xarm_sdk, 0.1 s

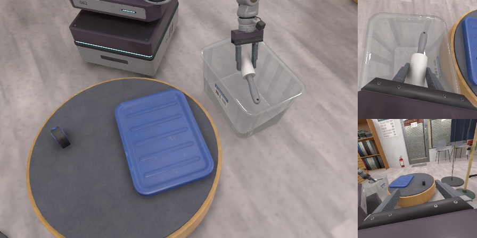R 323 -367 451, 63 76 -18, 77 -63 7, 110. L 232 609 248, 42 21 -88, 47 -88 1, 51. Camera 1080 584 1126, -51 -16 -84, -28 96 -1
right.set_servo_cartesian([323.4, -366.8, 451.3, 159.5, -78.8, 71.1])
right.set_gripper_position(850)
left.set_servo_cartesian([232.0, 609.1, 248.4, 179.0, -28.0, 28.6])
left.set_gripper_position(392)

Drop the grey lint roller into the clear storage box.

right.set_servo_cartesian([323.4, -366.8, 451.2, 159.6, -78.7, 71.0])
left.set_servo_cartesian([232.0, 609.1, 195.0, 179.0, -27.5, 29.1])
left.set_gripper_position(316)
